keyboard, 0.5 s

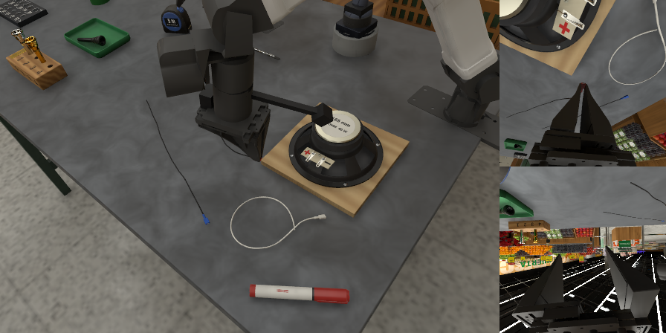R -223 372 819, -57 52 -64, 79 14 -59, 75. L -33 461 407, -12 99 6, -39 1 -92, 7. Camera 515, -8 77 64, 100 10 0

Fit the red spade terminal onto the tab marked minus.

L> d33 r2 s33 q34 x7
